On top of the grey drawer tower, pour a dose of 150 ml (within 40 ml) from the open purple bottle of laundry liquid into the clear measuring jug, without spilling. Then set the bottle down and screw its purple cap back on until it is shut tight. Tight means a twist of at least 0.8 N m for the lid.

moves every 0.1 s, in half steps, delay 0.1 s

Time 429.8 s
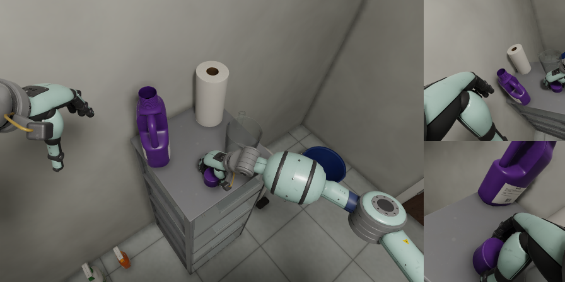C554 R512701361500600500426500568052t516511624i524578625m506577625r490540563e602642303 L446598321500600499489499401096t515512623i521394624m504394625r487393622e425602233

hold
Rr500500497
hold
Rr500501497 Lt500503499i500496498m500498499
Lt500511495i500488494m500491495r500495498
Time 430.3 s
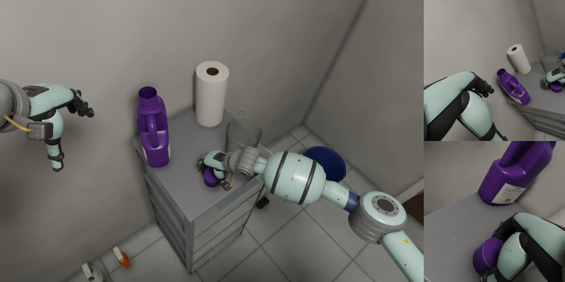C554 R512701361500600500426500568052t516511624i524578625m506577625r490540559e602642303 L446598321500600499489499401096t515512623i521394624m504393625r487393622e425602233

Lt500518489i500482489m500488492r500489494
Rr500501498 Lt504521485i500478484m500481486r500480486
Lt500514488i500483486m500487490r500484488
Lt501508492m500490492r500491492
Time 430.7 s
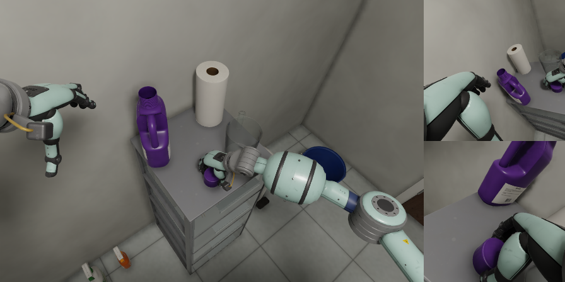C554 R512701361500600500426500568052t516511624i524578625m506577625r490542556e602642303 L446598321500600499489499401096t517534609i521374612m504376613r487376610e425602233

Rr500502499 Lt497503497m500494495r500493494
Lt499501499m500496497
R502494494 L498502493
R502476494 L499508497503494497500r500499499
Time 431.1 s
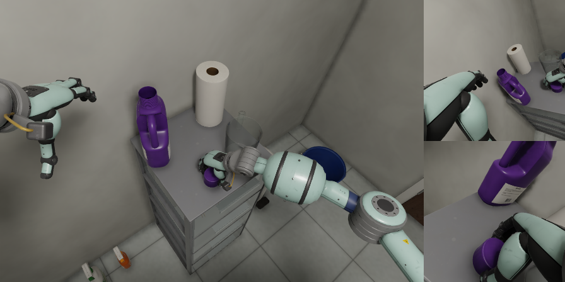C554 R512701361500600500426500568052t516511624i524578625m506577625r490544555e602642303 L445599321500600499489499401096t515536607i521370607m504370608r487369605e425602233

R502452494 L501518504509488492500e497510509
R504426493500502500500 L504526512515482488500e493526508
R512408489 L507530517518478485500
R529406478500504500500 L509532522520476484500
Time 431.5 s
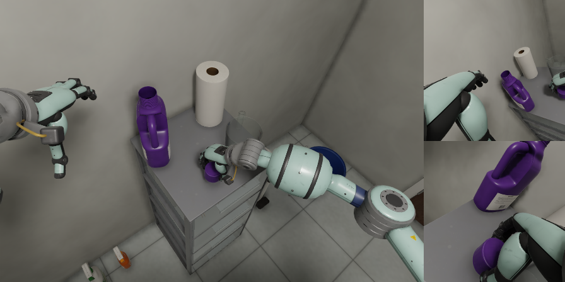C554 R513687360500600500427500568052t516511624i524578625m506577625r490544555e605634305 L447603325508599509502509400096t515536607i521370607m504370608r487369604e423609232

R543410468500508500500 L511532525520476484500t500499500i500501500r500501501e496520499
R550412464500510500500e556454511 L512534525520476484500m500501501
R551416462500508500500e551456505 L511534525520476484500
R551416462500508500500e555458500 L508536526518476483500
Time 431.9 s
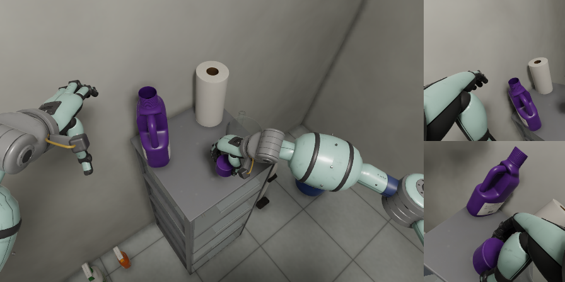C554 R523668353500600501431499573051t516511624i524578625m506577625r490544555e619623306 L449611332517595526523522405096t515535607i521371607m504370609r487370605e423609224

R551418462498508499500 L508534526518478483500t500500501i500500501
R552414465498510499500 L510532527520476484500t500498502i500501501
R553418463498510499500 L511534525520476484500t500500501i500500501
R554418466498510499500 L511534525519476481500
